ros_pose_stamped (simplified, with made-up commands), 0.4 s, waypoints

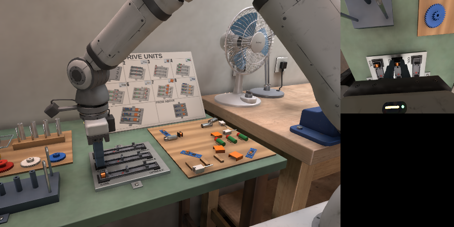R 440 421 872, 4 0 -100, 100 7 4, 17. Camera -95 420 1172, 89 -32 -33, -34 -94 0
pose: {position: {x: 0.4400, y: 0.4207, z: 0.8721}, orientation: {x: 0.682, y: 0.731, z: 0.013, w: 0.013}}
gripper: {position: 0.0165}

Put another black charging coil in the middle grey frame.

pose: {position: {x: 0.4412, y: 0.4212, z: 0.8697}, orientation: {x: 0.682, y: 0.731, z: 0.000, w: -0.001}}
gripper: {position: 0.0000}
